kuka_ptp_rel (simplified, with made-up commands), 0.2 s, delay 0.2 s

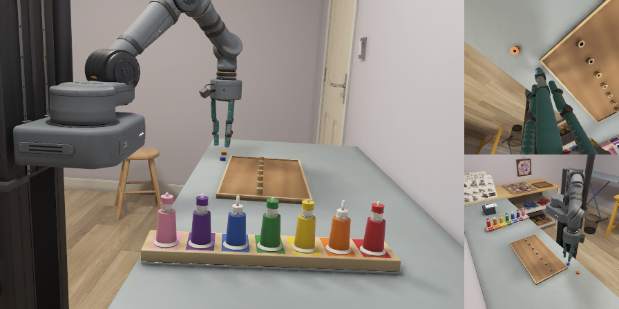R joints -85 35 38 93 -16 57 -55, 336 461 65, 0 -1 -100, 100 0 0, 33. Torso joints 707. Base. Camera 431 -924 335, -5 97 -22, 100 6 5

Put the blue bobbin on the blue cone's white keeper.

PTP_REL {A1 -0.06, A2 -0.03, A3 0.36, A4 -0.03, A5 0.09, A6 -0.36, A7 0.20}
